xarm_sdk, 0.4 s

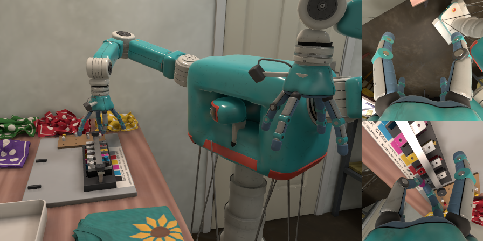R 360 -362 120, 0 0 -100, -14 -99 0, 6, tips 0 -10 122, 76 0 121, 0 10 123, -77 0 121. L 316 333 301, 1 1 -100, 0 -100 -1, 126, tips 0 73 123, 73 0 123, 0 -73 123, -73 0 123. Base. Camera 817 598 488, -62 -73 -30, -77 64 3
right.set_servo_cartesian([360.1, -361.7, 120.3, -179.9, -0.1, -8.0])
right.set_gripper_position(42)
right.move_thumb(0.0, -9.7, 122.4)
right.move_index(75.9, 0.0, 121.4)
right.move_middle(0.0, 9.8, 122.6)
right.move_ring(-76.9, 0.0, 121.4)
left.set_servo_cartesian([316.3, 332.8, 301.1, -179.6, -0.5, -0.1])
left.set_gripper_position(850)
left.move_thumb(0.0, 72.7, 123.1)
left.move_index(72.8, 0.0, 123.1)
left.move_middle(0.0, -72.8, 123.1)
left.move_ring(-72.8, 0.0, 123.1)
base.move(0.0, 0.0, 0.0)

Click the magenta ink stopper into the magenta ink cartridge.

right.set_servo_cartesian([392.3, -284.5, 106.3, -179.7, 0.0, -8.1])
right.set_gripper_position(0)
right.move_thumb(0.0, 10.4, 108.2)
right.move_index(74.8, 0.0, 121.9)
right.move_middle(0.0, -18.6, 100.3)
right.move_ring(-75.8, 0.0, 121.9)
left.set_servo_cartesian([316.6, 332.7, 300.9, -179.6, -0.5, -0.1])
